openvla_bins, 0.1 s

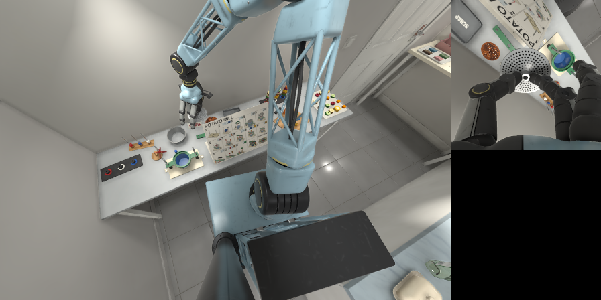R -156 -211 817, -1 47 88, -41 81 -43, 11, tips 0 -19 175, 30 95 176, 0 15 177, -30 95 176. Base. Camera 984, 0 -45 -89

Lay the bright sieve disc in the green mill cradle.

117 139 117 129 128 126 0 128 128 128 128 128 128 128 128 128 128 128 128 128 128 128
